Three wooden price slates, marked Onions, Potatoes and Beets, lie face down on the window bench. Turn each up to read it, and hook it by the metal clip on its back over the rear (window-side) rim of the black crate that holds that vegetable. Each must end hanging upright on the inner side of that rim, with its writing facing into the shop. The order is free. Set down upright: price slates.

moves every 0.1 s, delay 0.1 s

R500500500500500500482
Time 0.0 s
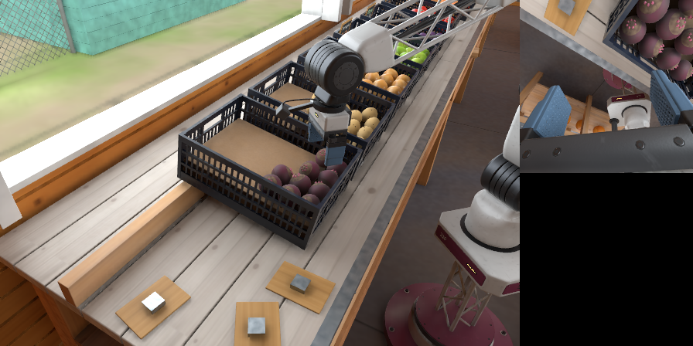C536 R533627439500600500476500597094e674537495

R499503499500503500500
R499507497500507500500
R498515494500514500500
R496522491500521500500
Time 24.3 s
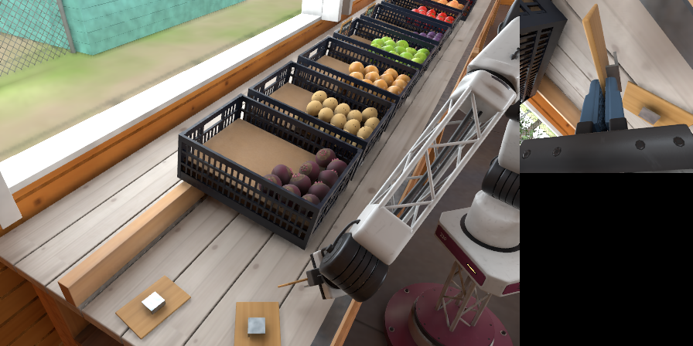C536 R529682395482581556525559423004e640560452

R500494504500503501500
R501486509499506502500
R503475516497511504500
R505467522495516506500
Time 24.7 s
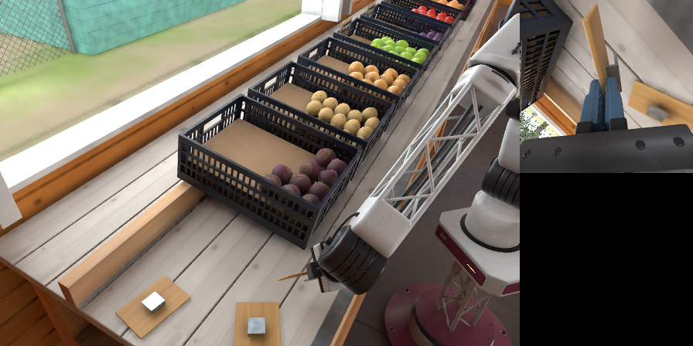C536 R529677399484581556516558420004e642557456

R506457528494520507500
R507451532494523508500
R507448535493524509500
R507450536493524509500
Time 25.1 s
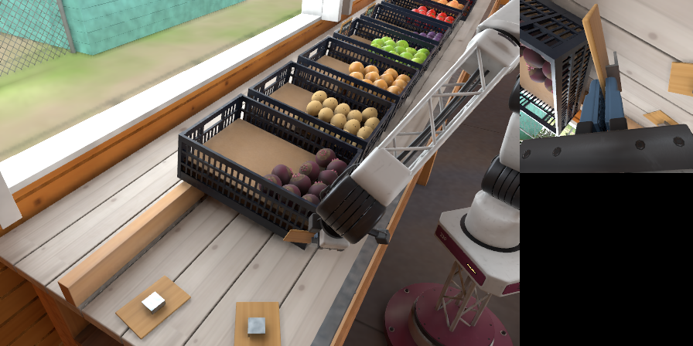C536 R532657412491585551483549415004e652549469

R507456540494523507500
R508464544495520507500
R509475550495517506500
R510483556496515505500
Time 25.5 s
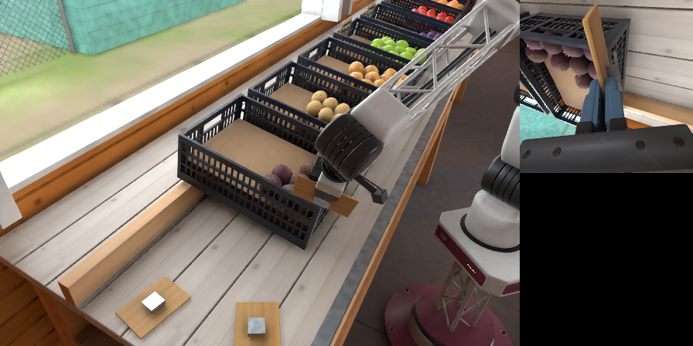C536 R535643428496589546456540420004e660543479

R510490560497513504500
R510493561497511504500
R510495562497511504500
R511495563497511504500
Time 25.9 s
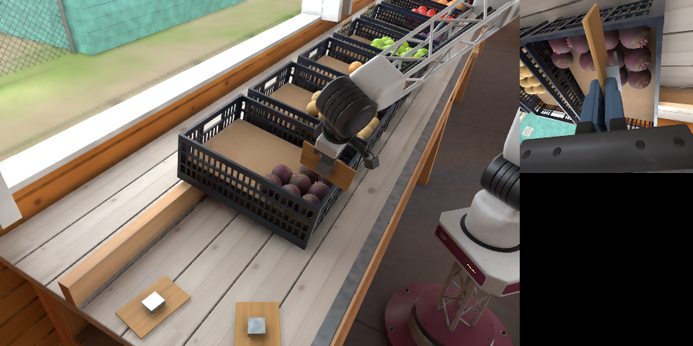C536 R539639453499591542439532428004e672539492

R510495562497511504500
R510494562497511504500
R510495562497512504500
R510495562497512504500
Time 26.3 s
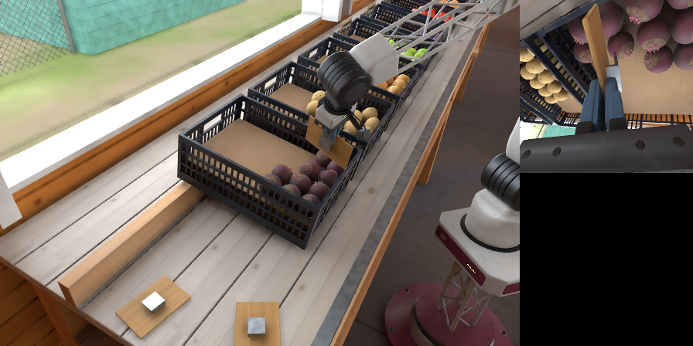C536 R544636483500593536424524439004e686536503

R511495562498511504500
R511494563498511504500
R510495563497511504500
R510495562497511504500
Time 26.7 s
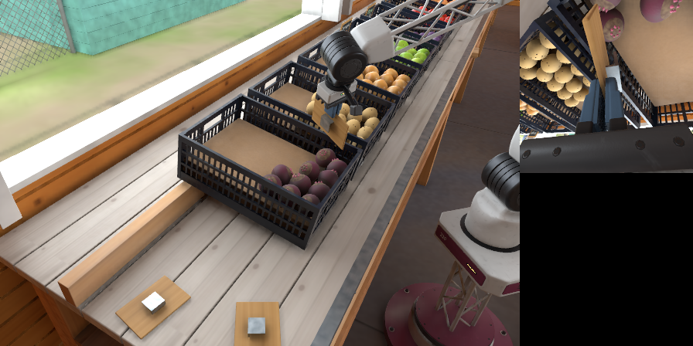C536 R549634510500595532414516452004e696535507

R509494562497511505500
R510494562498511504500
R510495563498512504500
R510496563497512504500
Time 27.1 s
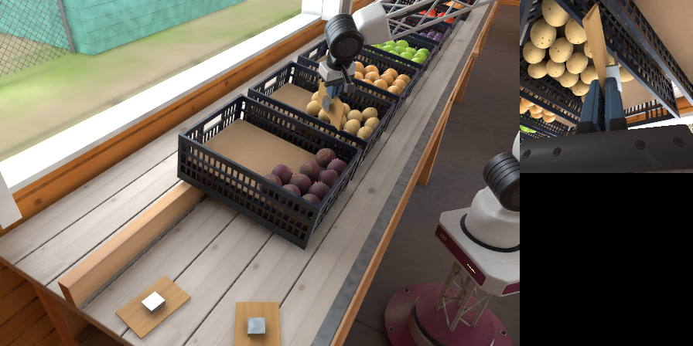C536 R553632537499596528406509467004e701534509

R510495562497511504500
R509494562497511504500
R509495563498511504500
R509495563498511504500
